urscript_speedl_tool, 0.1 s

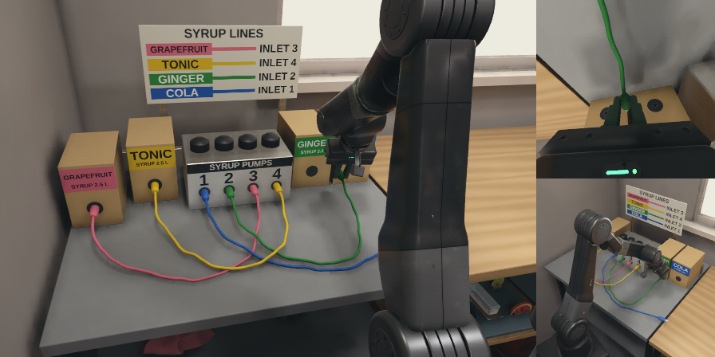R 210 501 893, -3 89 46, -100 0 -7, 17. Camera 575, 2 51 86, 100 -5 0

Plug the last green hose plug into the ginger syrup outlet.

speedl(in_tool([0.012, 0.120, 0.037, -0.16, -0.03, -0.39]), a=5)
rq_move(255)
